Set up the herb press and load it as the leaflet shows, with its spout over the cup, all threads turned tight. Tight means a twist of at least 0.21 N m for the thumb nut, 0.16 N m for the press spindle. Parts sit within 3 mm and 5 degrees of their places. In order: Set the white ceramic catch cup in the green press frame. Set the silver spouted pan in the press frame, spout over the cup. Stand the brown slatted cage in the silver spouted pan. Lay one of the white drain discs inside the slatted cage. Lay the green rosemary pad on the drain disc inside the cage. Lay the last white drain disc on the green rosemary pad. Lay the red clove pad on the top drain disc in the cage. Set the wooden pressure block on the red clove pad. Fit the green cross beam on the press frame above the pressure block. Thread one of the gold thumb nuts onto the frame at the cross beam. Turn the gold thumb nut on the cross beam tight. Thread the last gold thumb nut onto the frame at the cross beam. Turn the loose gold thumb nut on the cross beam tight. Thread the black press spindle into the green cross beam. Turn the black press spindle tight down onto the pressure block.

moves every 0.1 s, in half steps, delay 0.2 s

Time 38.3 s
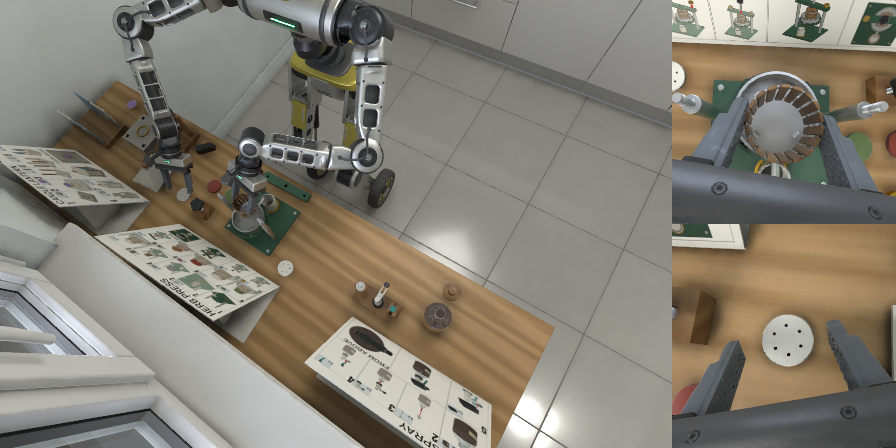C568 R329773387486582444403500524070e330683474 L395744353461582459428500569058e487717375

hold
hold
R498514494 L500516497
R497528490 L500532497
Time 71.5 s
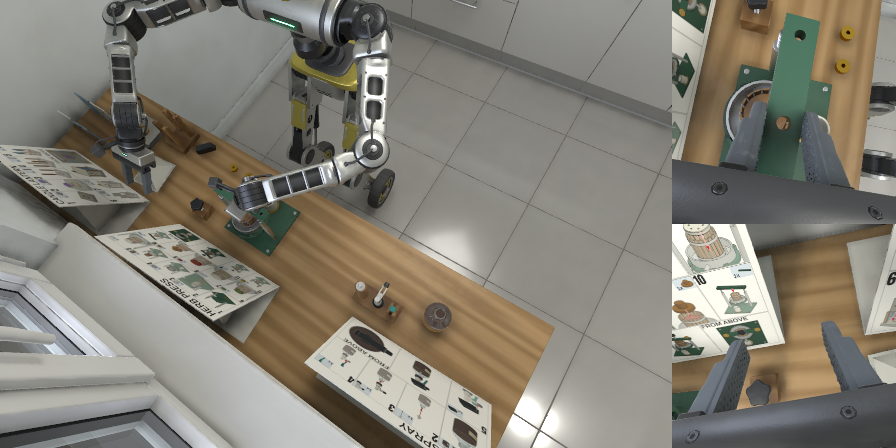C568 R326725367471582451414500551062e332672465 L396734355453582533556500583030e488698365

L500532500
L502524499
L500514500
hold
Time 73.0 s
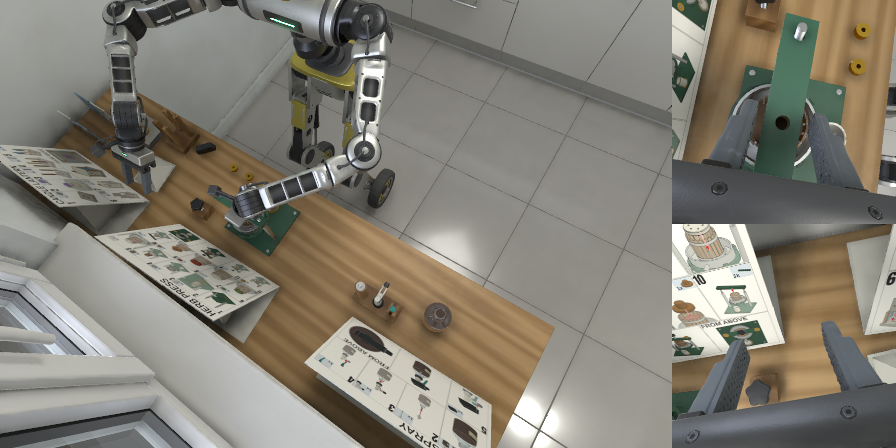C568 R328726368473583451412500548056e332672466 L395740354452582532555500583044e487700366

R543530533512468496500 L563458484500472500500
R544536534512466496500 L587480479500468500500
R541536534514466495500 L596504477500468500500
R541536534515466496500 L599524477500468500500
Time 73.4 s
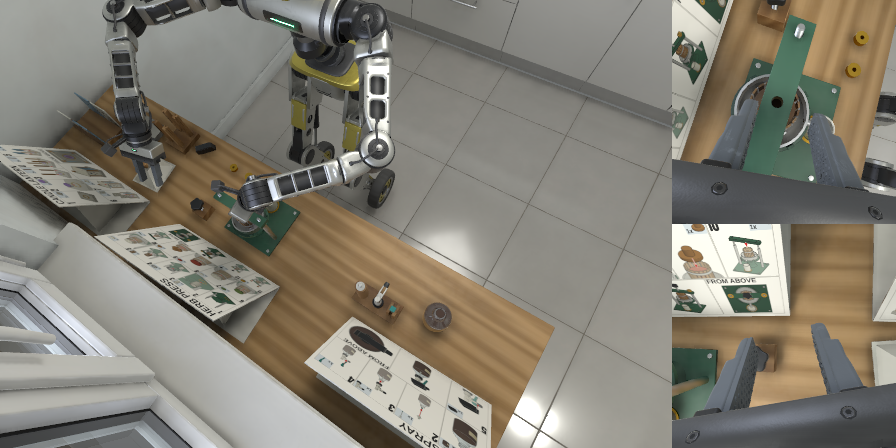C568 R335730374485587453404500529046e330674471 L405731352448582524542500591044e503697365

R540536532514466499500 L596534477500466500500
R538538534513466500500 L590540479502468499500
R540540535514466499500 L578542480500472500500
R537538535516466501500 L555540486500478500500
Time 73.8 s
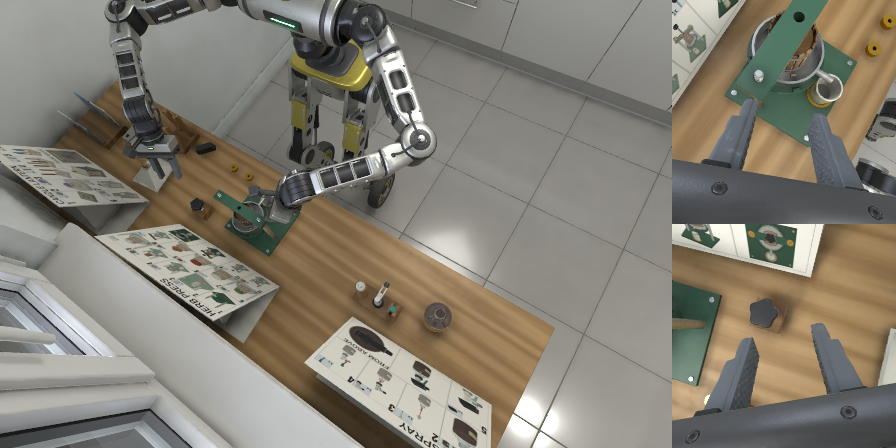C568 R345738382499592460400500503046e330676473 L427737346443582509517501599044e526698371

R538538534514466502500 L534534492500484500500
R536540533512466503500 L515520496
R536540533512466503500e503502490
R536540533514466505500e505502484
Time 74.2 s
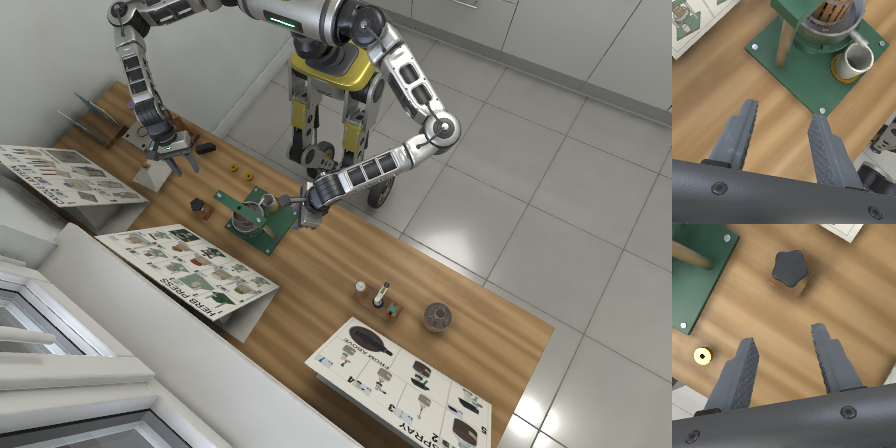C568 R353747389507596471403500477046e330679473 L437745344443582501502500600044e534698375

R534538532512466506500
R534540534512466506500
R534540534513466507500
R532540531512466509500
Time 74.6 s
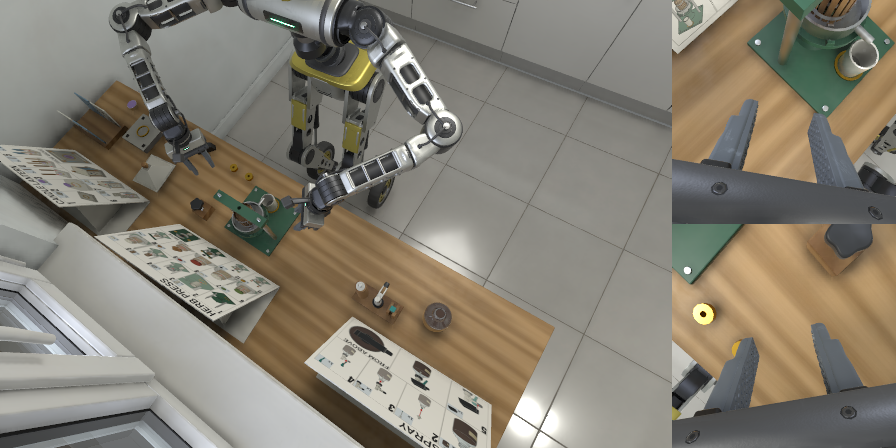C568 R362757398509598484414500449046e331680470 L437745344443582501502500600044e534698375

R529542531512466509500
R529542531512468509500
R528542529509468508500
R523538523506470508500
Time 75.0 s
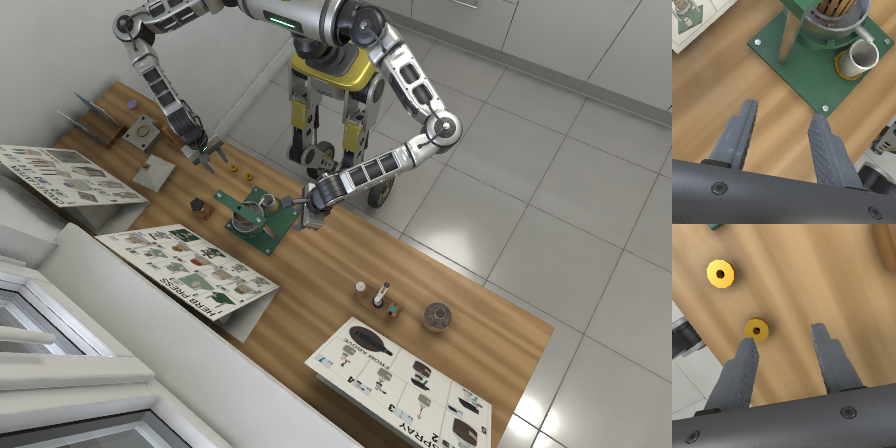C568 R368765404506600494428500431046e333683465 L437745344443582501502500600044e534698375

R518534517506476508500
R509520508504488505500
R502506503501496502500
hold
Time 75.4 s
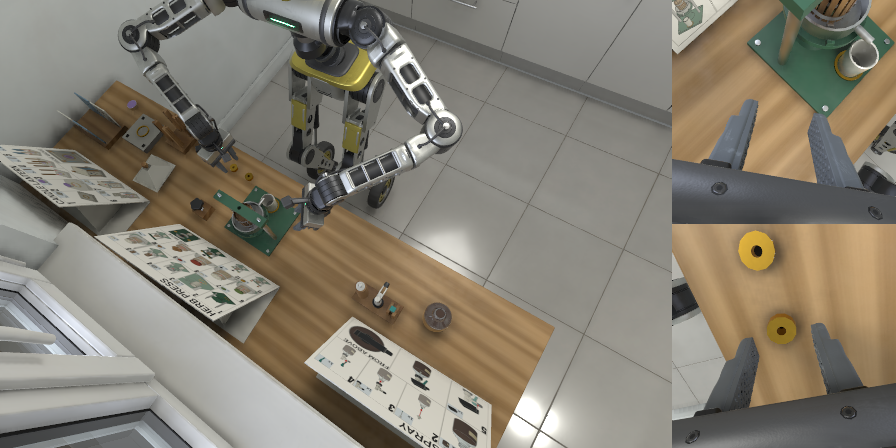C568 R372773408500600500444500417046e335686461 L437745344443582501502500600044e534698375

hold
R499512498
R498526497
R499530498
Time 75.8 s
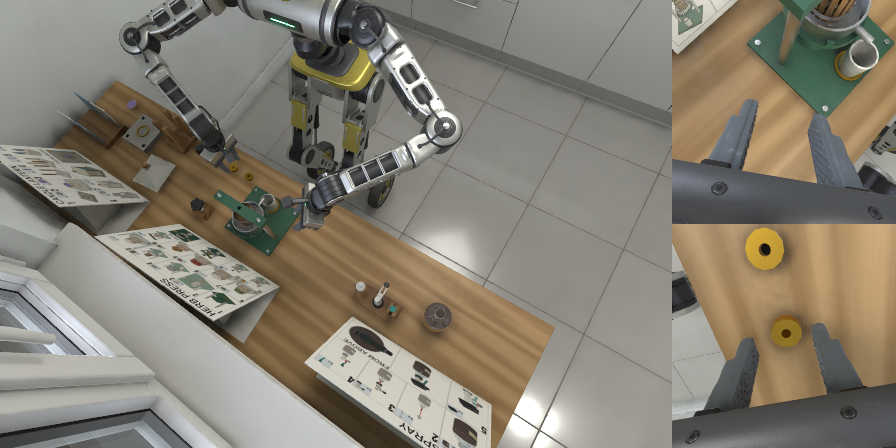C568 R372774409500600500444500417046e335687461 L437745344443582501502500600044e534698375

R499524498
R500514500
hold
hold
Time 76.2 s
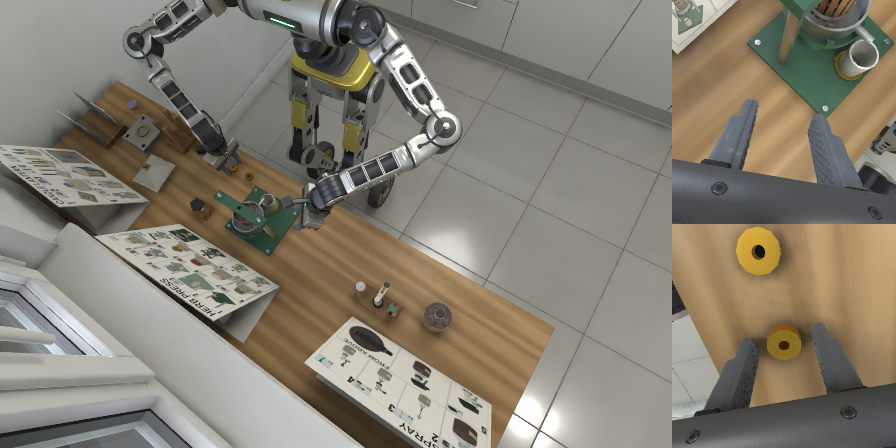C568 R372779408500600500444500417046e336690460 L437745344443582501502500600044e534698375

R500500500500502500473
hold
hold
hold
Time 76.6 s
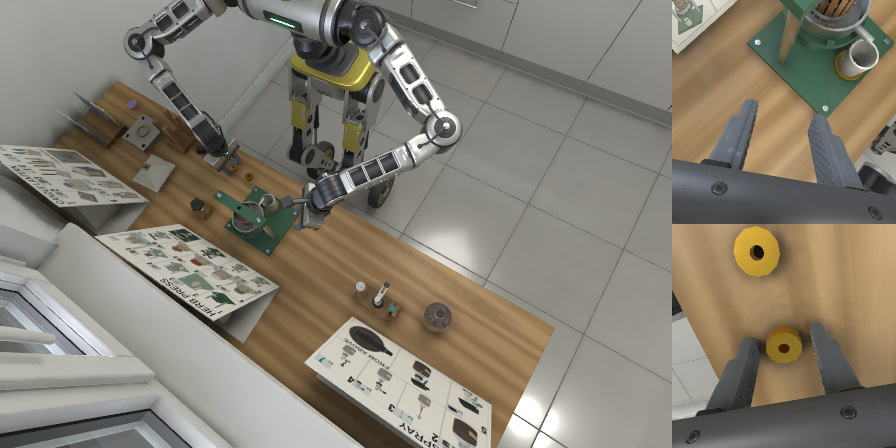C568 R372780408500600500443500418027e336690460 L437745344443582501502500600044e534698375

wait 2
R500478500
R499454498500496500500
R500442490500482500500
R502438483500470500500e496460495
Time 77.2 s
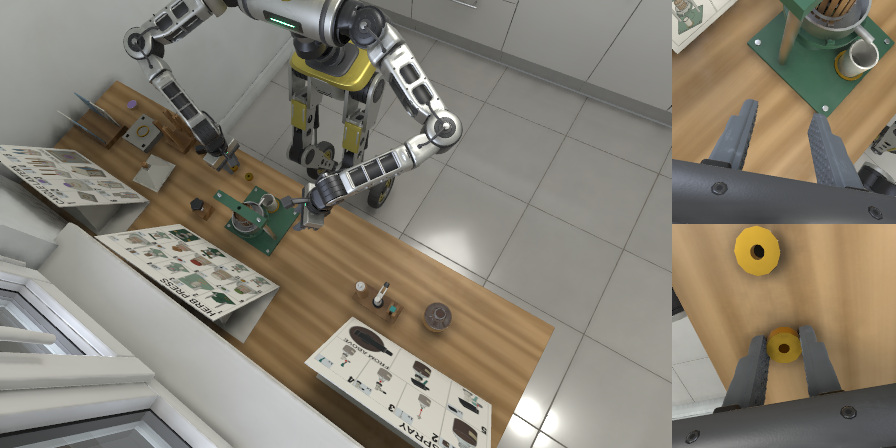C568 R372776408500600500444500417027e335687461 L437745344443582501502500600044e534698375

R503438475500464500500
R507442467500464500500
R507446460500464500500
R506448455500462500500
